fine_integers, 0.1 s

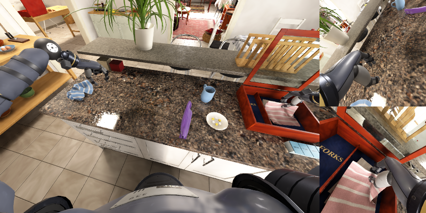R 448 -776 55, 1 0 -100, 94 -34 1, 0, tips 16 42 123, 23 56 125, 6 56 124, -10 42 57, -22 42 51. L 630 269 173, 1 -1 -100, -59 81 -2, 42, tips 15 -18 124, 24 -75 126, 7 -75 125, -10 -40 66, -21 -39 60. Base. Head -6 52. Camera 125 -8 547, 62 -6 -78, -10 -100 0
44801,-77596,5506,25683,18044,91,0,1569,4184,12252,2326,5611,12471,566,5621,12394,-969,4220,5675,-2209,4155,5129,63012,26920,17281,-9658,29869,-254,4195,1503,-1824,12424,2359,-7499,12574,665,-7539,12525,-967,-3995,6620,-2148,-3924,5971,0,0,0,-990,9019

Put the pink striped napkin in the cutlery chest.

44778,-77589,5478,25682,18047,93,3249,1469,2107,12451,2378,7247,12575,670,7208,12548,-970,4076,6329,-2100,3897,5802,63016,26933,17274,-9658,29870,-260,4212,1513,-1805,12424,2405,-7441,12575,662,-7542,12521,-973,-4003,6558,-2116,-3943,5940,2,0,-3,-986,9019
